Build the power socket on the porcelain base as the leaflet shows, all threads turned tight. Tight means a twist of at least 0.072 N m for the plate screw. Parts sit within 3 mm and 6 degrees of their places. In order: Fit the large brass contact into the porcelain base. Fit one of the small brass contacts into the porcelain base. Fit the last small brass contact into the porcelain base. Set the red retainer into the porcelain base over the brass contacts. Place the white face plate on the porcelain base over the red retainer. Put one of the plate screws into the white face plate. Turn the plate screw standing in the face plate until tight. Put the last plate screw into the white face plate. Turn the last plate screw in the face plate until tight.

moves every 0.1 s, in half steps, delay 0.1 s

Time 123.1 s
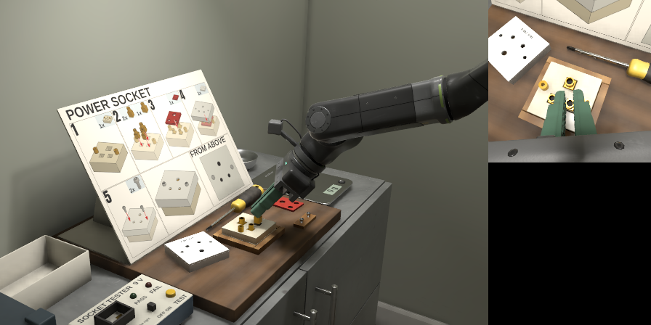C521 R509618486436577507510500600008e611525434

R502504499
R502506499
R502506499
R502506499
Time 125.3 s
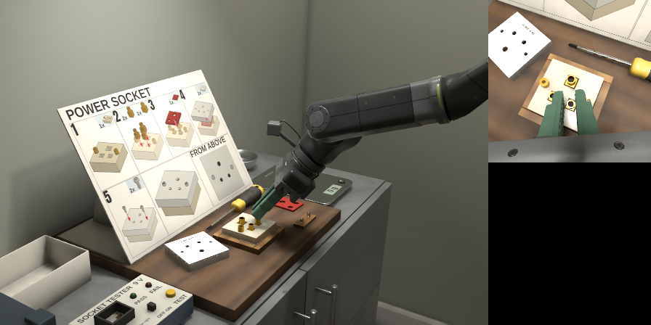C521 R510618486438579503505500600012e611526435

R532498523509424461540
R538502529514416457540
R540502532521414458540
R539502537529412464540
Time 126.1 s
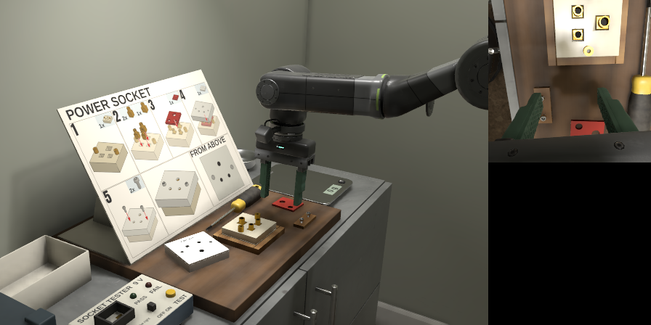C521 R523617500497600497409499541062e595538445

R522496547548412497500
R519494546549412506500
R516494543547412513500
R511496541544414520500
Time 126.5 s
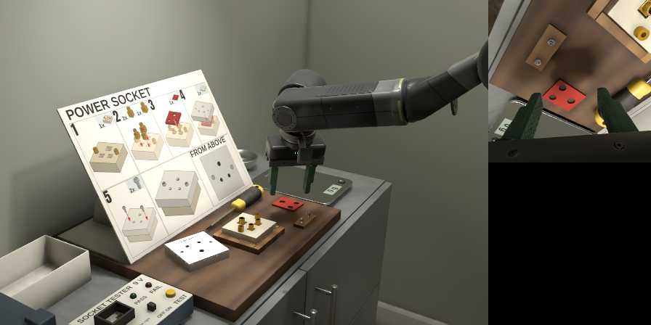C521 R528617511492595530403499475062e602532440

R505500537537418525500
R497514533527436522500
R488530530518456519500
R481536524509478512500
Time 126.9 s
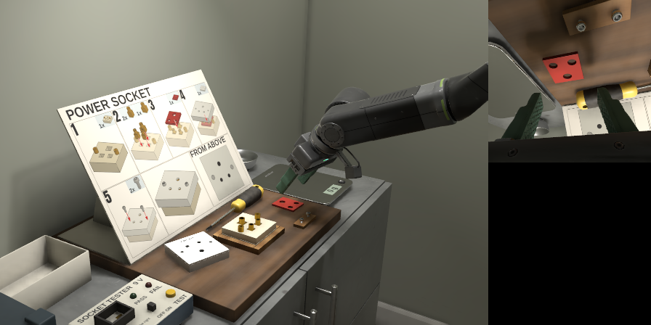C521 R529618519456581539434500425062e612526440

R485530516503494503500
R491518505
hold
R501498497
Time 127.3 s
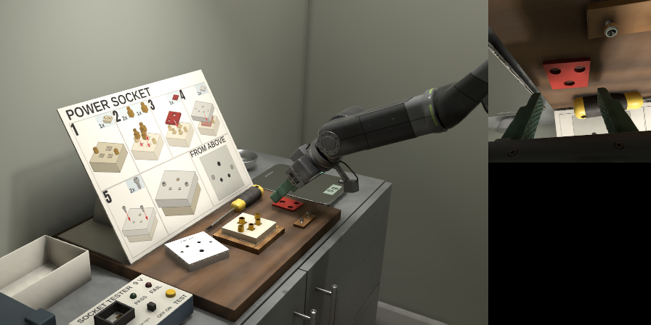C521 R525625523449577537442500419062e609530444

hold
hold
hold
R499506503
R493512505
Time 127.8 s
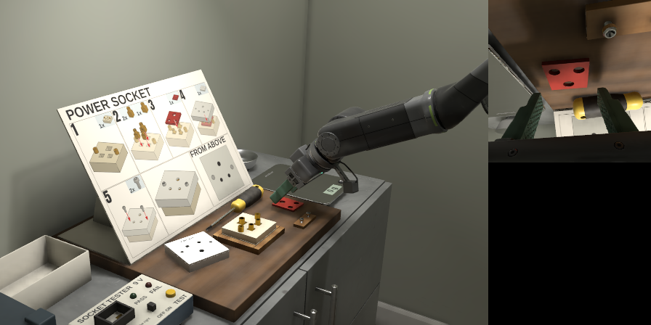C521 R525625523449577537441500419062e609530444

R491514505
R495512504
R499508503
hold
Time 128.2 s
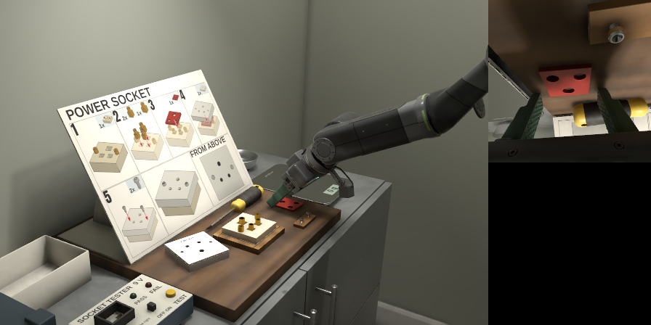C521 R523628524449577537441500419062e607531446

R500498500
R500498500500500500460
R502498499500500500460
R502498499500500500460
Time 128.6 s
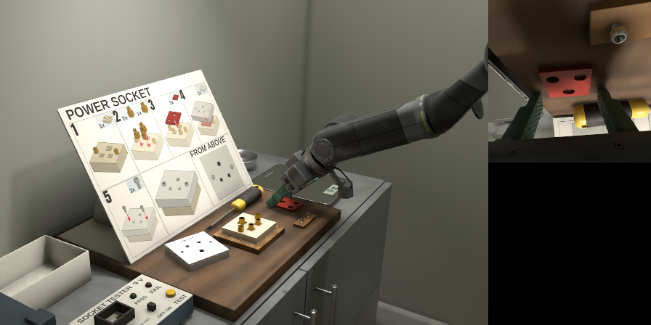C521 R523629525449577537441500419062e606532446

hold
R502498499501500502460
R502498499501500502490
R502498499500500500490
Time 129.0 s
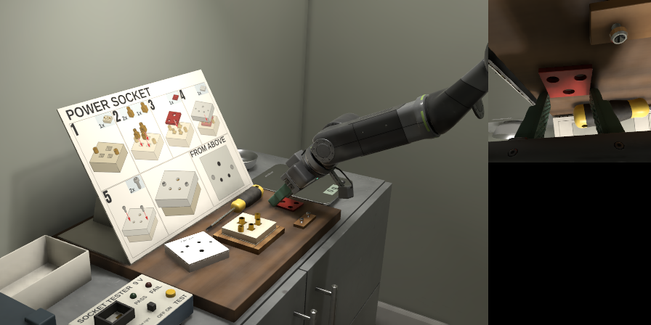C521 R523628525448577537441500419045e606532446

R502500499500500500490
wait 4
R501474497
R498448494
R487436477500498500500
R472442453500496500500
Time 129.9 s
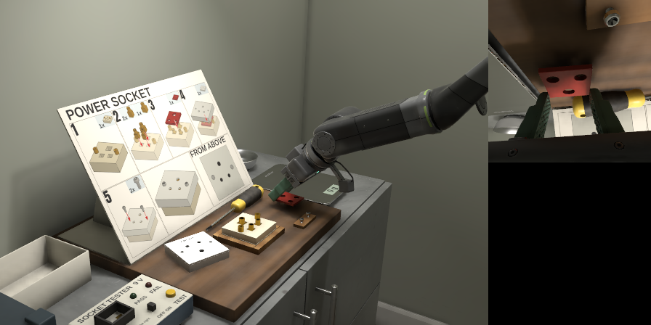C521 R523623524448577537441500419045e608530445

R456462427500496500500
R443484408500496500500
R438498401500494500500
R442500404500494500500
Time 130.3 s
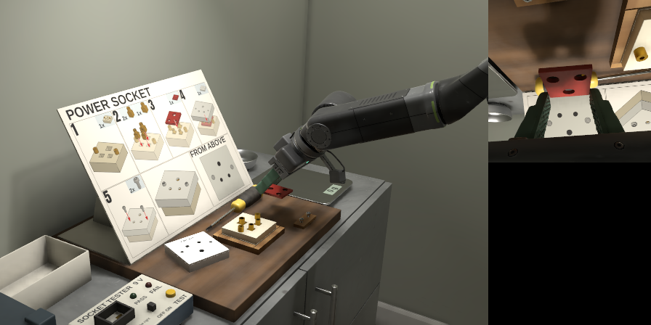C521 R514615509448577536444500417045e608527437

R451502418
R463504435501496502500
R479512459
R491516480
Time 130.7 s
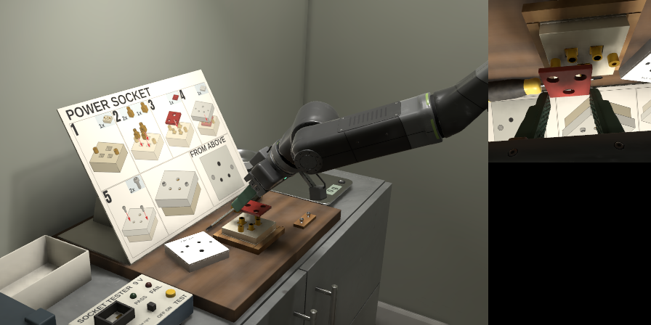C521 R502616491447577535446501416045e604528430

R497512492
hold
hold
hold
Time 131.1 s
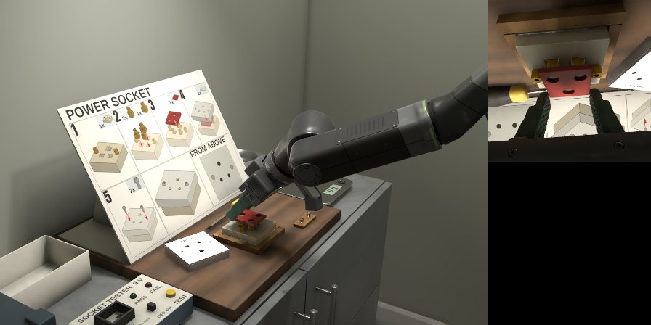C521 R501619488446577534447501415045e603529429

hold
hold
R503496501
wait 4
R504502499500498500500
R504504499
R502504499
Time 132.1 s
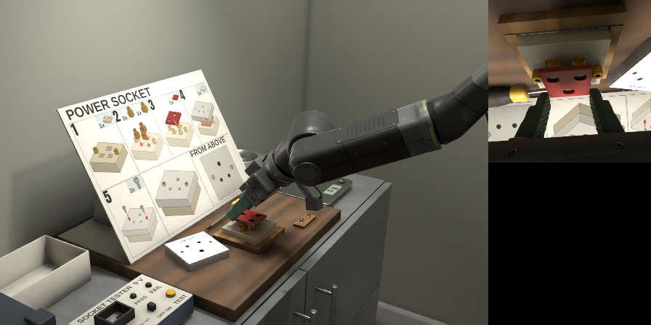C521 R501619489446577534448501415045e603529429

R502506499
R502508499
R504506499
R504504499
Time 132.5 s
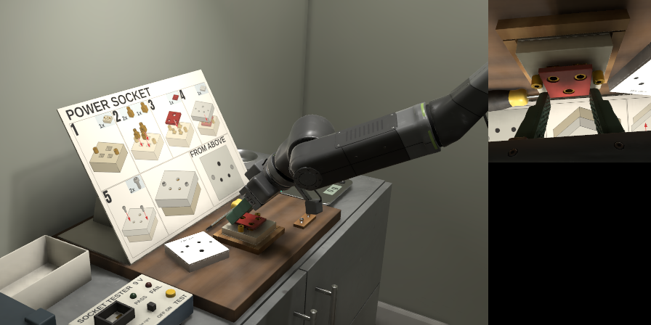C521 R501621489446577534448501415045e602529429

R502504499
hold
R502500499500500500510
R504498499500500500507
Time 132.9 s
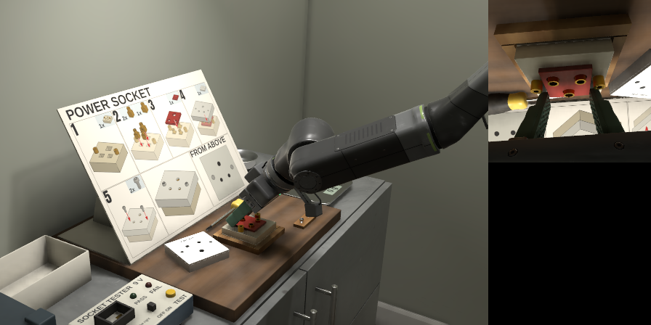C521 R501622489446577534448501415045e601530430

hold
hold
hold
hold
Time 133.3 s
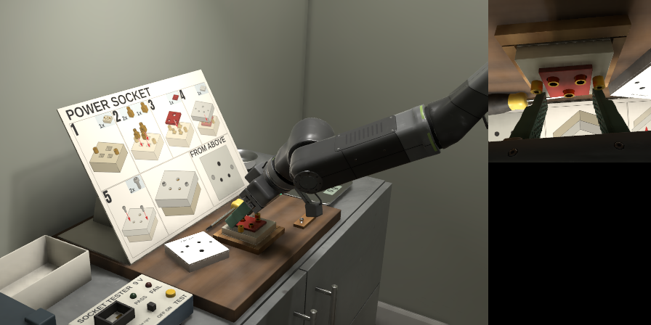C521 R501622488446577534448501415052e601530430

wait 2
R502486499
R502474499500498500500
R495468493499486498500
R488472485499472498500
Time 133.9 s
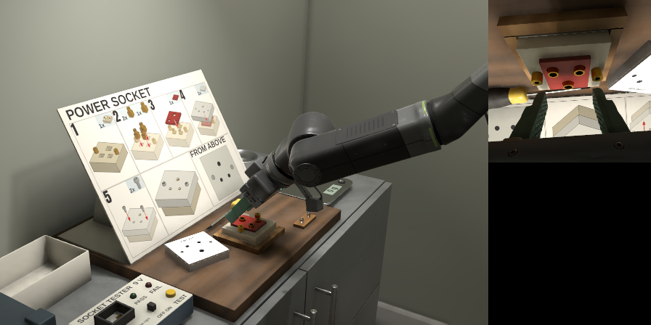C521 R501619488446577533449501414052e603529429

R480482475497456497500
R476492468498442494540
R474498463498432494540
R472498459500424494540
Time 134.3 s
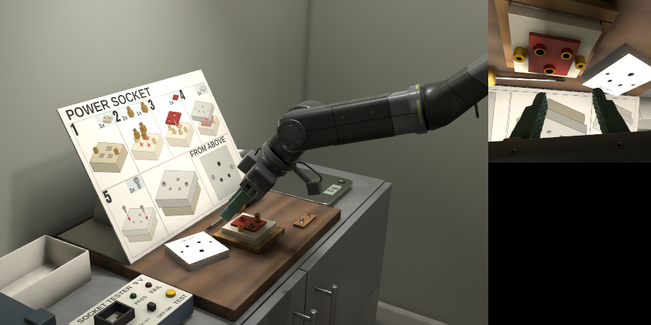C521 R496616483440580510484501401052e603529431

R472498459500422494540
R472500457500420494540
R473508461502428495534
R474520465503442497500
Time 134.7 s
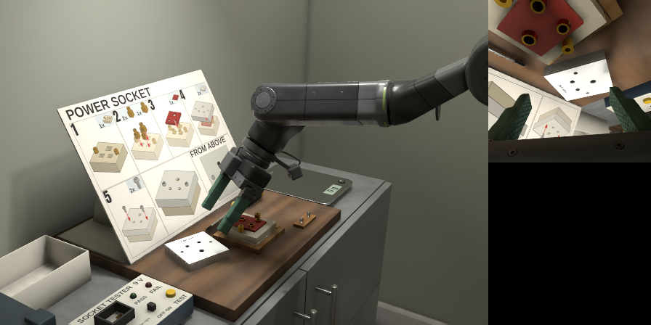C521 R489616473448582477541500409100e595536438

R478528470501462497500
R482532481
R490524489
R499510496500500500500
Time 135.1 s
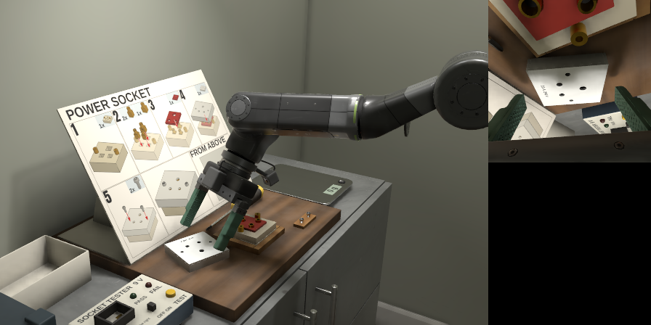C521 R484623468456583467561500421102e586544441

R502500499
hold
hold
R502500499
R499504498
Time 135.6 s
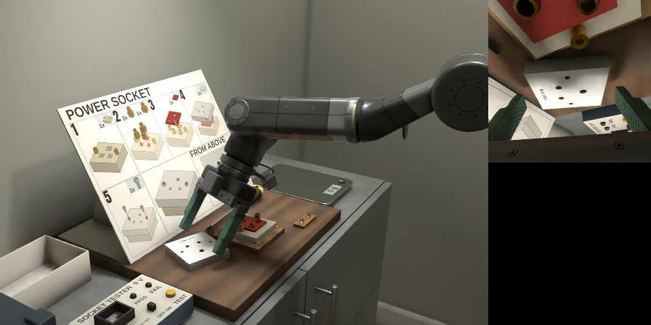C521 R483623468456584467561500421102e585545441

R499508496
R499508496
R499506496
R499508496
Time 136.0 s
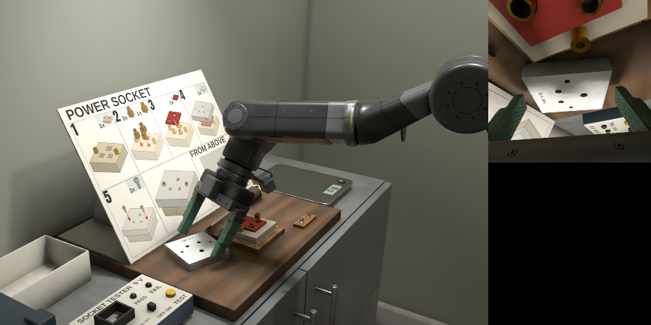C521 R483625467456584467561500421102e585546441

R499508496
R497508497
R497506497
R499504498
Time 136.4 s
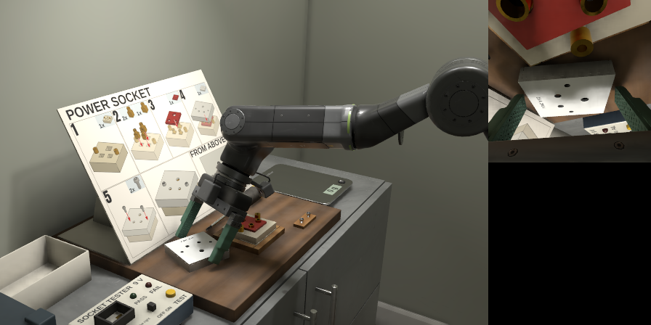C521 R482628466456584467561500421102e584547440

hold
R502498499
R502498499498500501460
R502498499500500500460
R503498501500500500460
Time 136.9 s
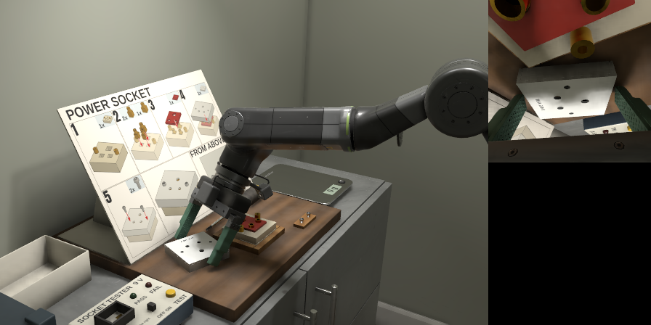C521 R481628466456583466561500421102e583547441

hold
R502498499501500502460
R504496499501500502490
R504498499500500500490
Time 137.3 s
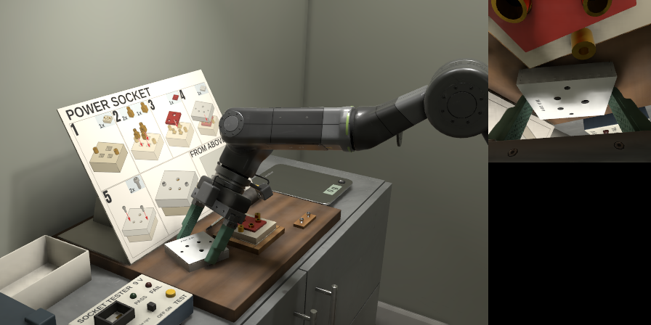C521 R481628466456583467561500421086e583547441

R503498501500500500490
hold
hold
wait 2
R502470499
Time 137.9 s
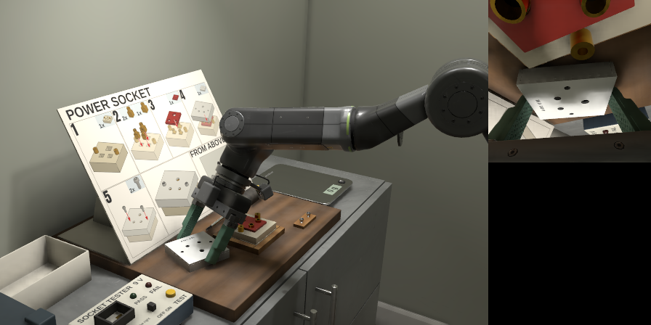C521 R481628466456583467561500421086e583547440

R503444501500504500500
R507434506500522500500
R510444511500542500500
R514464516500560500500
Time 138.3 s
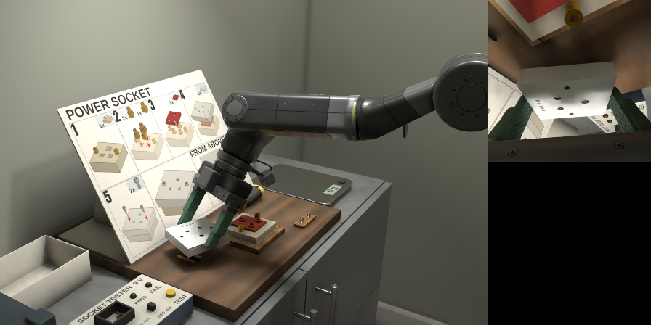C521 R482619467454583470555500416086e587543439

R516486522500572500500
R519496523501576502500
R522498524503576501500
R523498523500576500500
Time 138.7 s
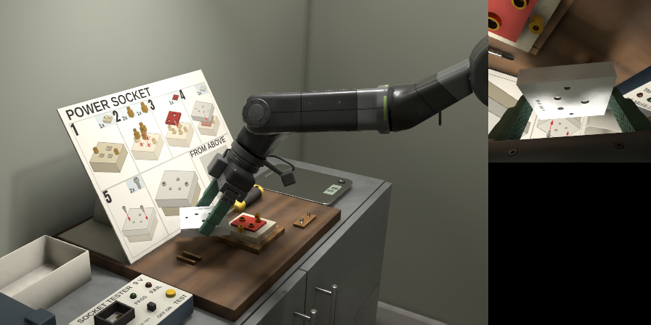C521 R485615471445583496507500400086e595534432

R523498523500576500500
R525498523500578500500
R527498522500578500500
R527498522501578502500
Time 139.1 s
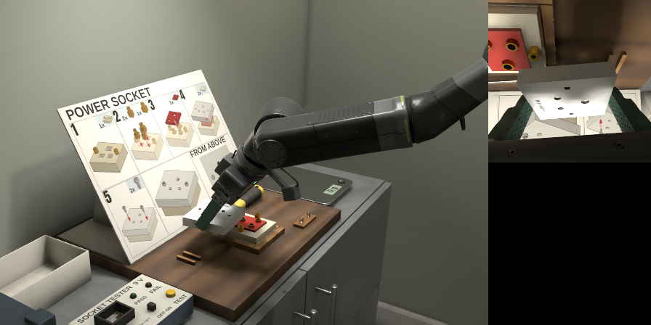C521 R490615476452584527451500413086e596532425

R529498521501578502500
R530498519500578500500
R532498518500576500500
R534498517500576500500
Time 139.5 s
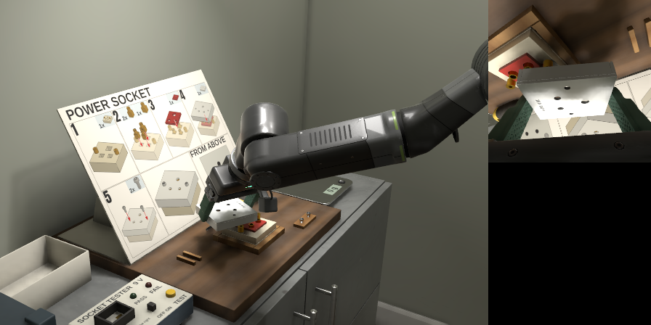C521 R496615481475583549411500455086e592535423

R533498515500578500500
R532498512500578500500
R531500510500574500500
R528500507500564500500
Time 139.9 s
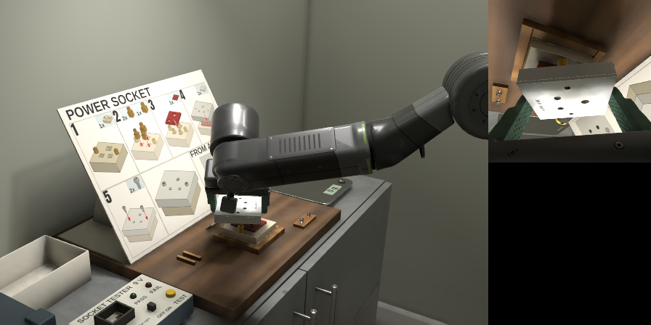C521 R502615484507583555401500513086e582543424

R524504506502552499500
R517510505502536499500
R510518503500520500500
R504512501
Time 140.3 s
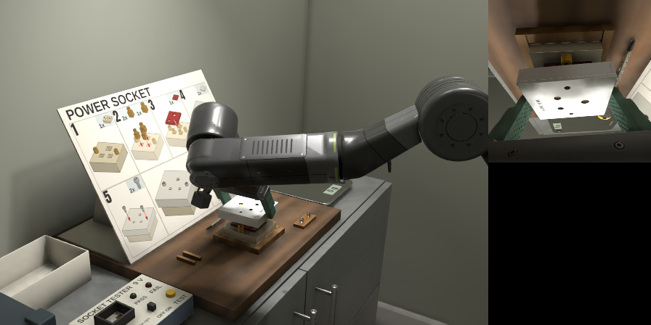C521 R507616486528583548414500550086e575551427

hold
hold
hold
R502500499
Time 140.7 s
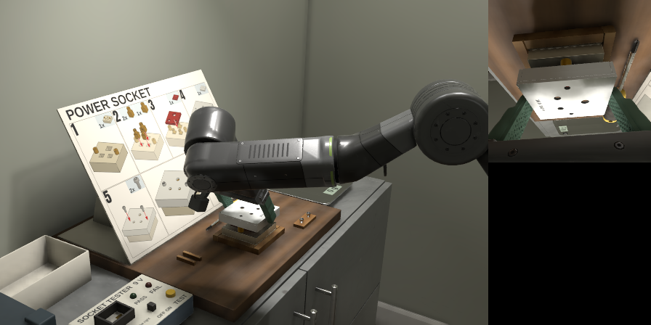C521 R507618486530583547415500553086e575552427

R504504499
R504508499
R502508499
R502510499
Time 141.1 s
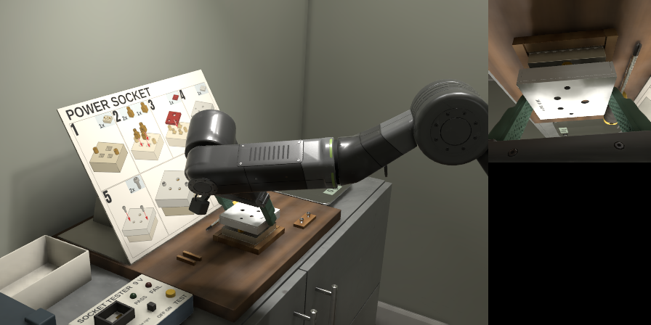C521 R507620486530583547415500553086e575552427

R502510499
R502506499
R502504499
R504504501
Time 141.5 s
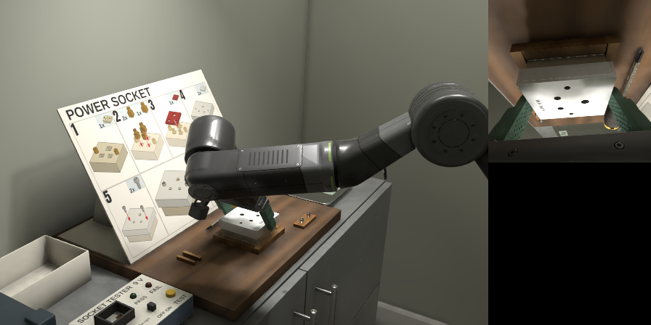C521 R507622486530583547415500553086e574553427

R504504501
R502502499
hold
hold
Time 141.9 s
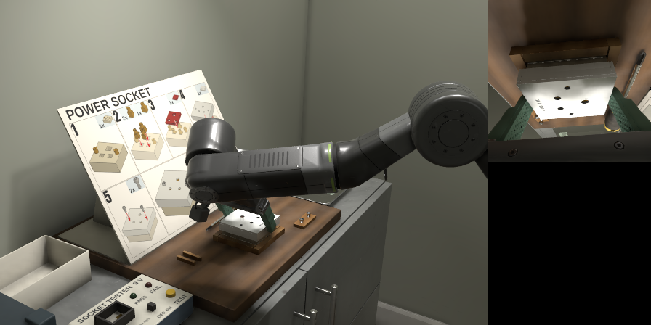C521 R507623486530583547415500553086e574553427

R502500499500500500510
R503500501500500500506
hold
hold
R502496499
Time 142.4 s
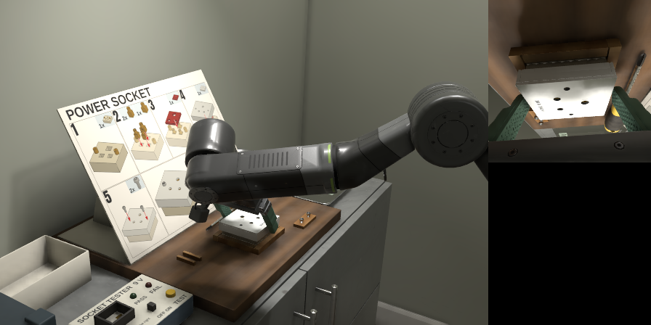C521 R507623486530583547415501553096e574553428

R502482499
R504466499
R510464505495488504500
R519472510488470507500
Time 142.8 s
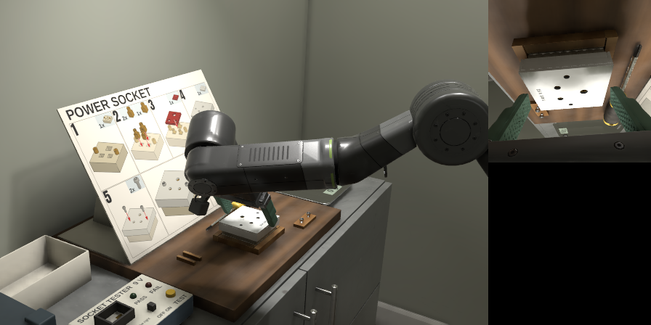C521 R507619486529583547414500552092e574552427

R534484517479448508500
R545496524471430508460
R554502525463420505460
R558502524462416501460
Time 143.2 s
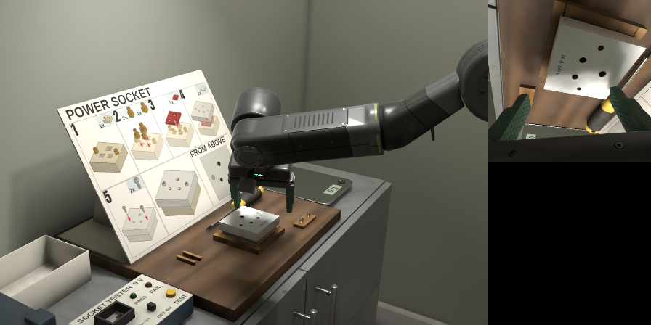C521 R515617490505592538401501511092e589538429

R560500523462416495500
R563500522464416488460
R558510519469424486465
R550520516477436485500
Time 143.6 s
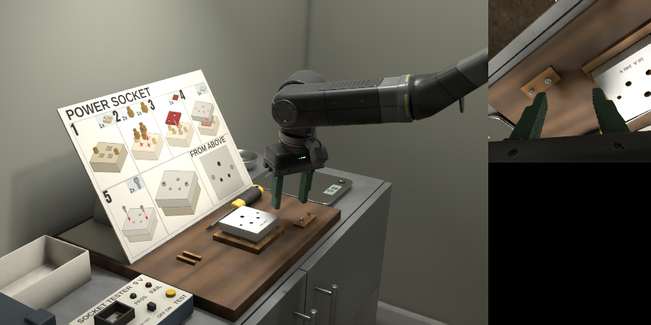C521 R528617495495599510414500449052e602531436

R533530509487458488500
R514534503494482496500
R504526501
hold
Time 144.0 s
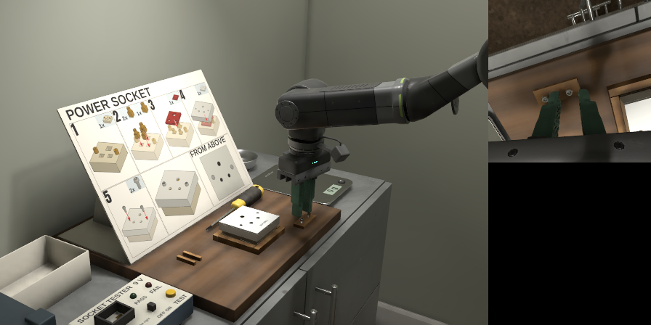C521 R533624497500600500430500429021e601533442

hold
hold
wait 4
R501506497
R501514497
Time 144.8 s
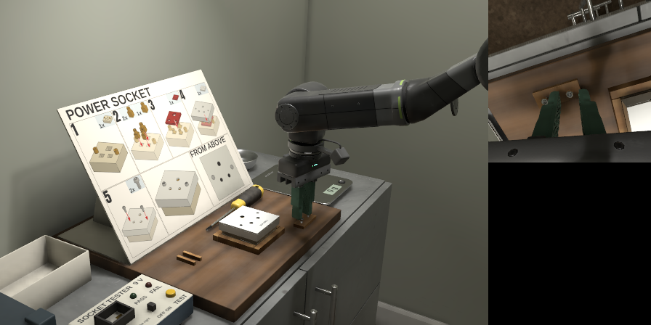C521 R533625497500600500429500429021e601533442

R502510499
R503502501
hold
R502500499500500500479
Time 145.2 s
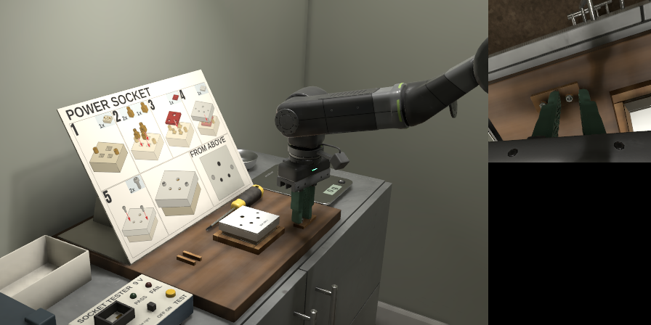C521 R533627497500600500429500429021e600534442

hold
hold
hold
hold
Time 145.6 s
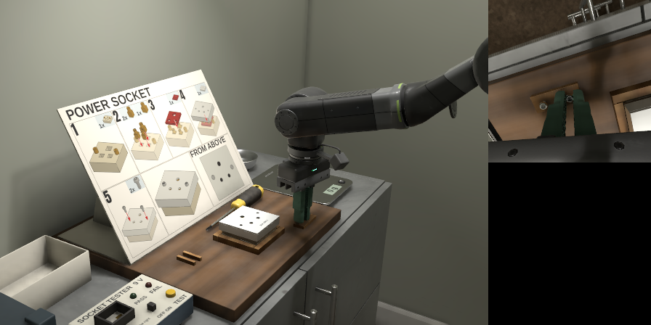C521 R533627497500600500429500429008e600534442

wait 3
R502482499
R502462499500498500500
R497440497500488500500
R488430496500472500500
R474450493500442500500
